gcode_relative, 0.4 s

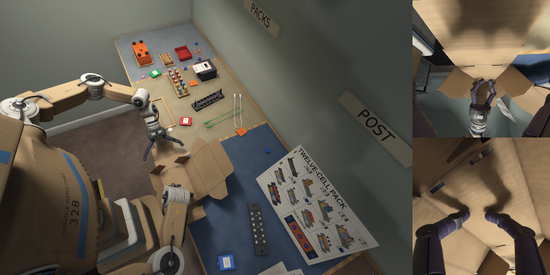R 419 -38 866, 21 24 -95, -81 59 -3, 22, tips 0 -26 144, 0 13 142. L 410 173 904, -1 -72 -69, 100 -1 0, 126, tips 0 102 126, 0 -102 129. Base. Camera 382 -319 1869, 24 44 -86, 90 -43 3

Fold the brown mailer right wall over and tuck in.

T1 G91 G1 X-0.5 Y0.4 Z0.3 A0.0 B0.0 C0.0 S51.7
T1 M100 (thumb) 0.0 -15.9 4.1
T1 M100 (index) 0.0 20.1 4.5
T2 G91 G1 X-1.0 Y-33.5 Z-24.8
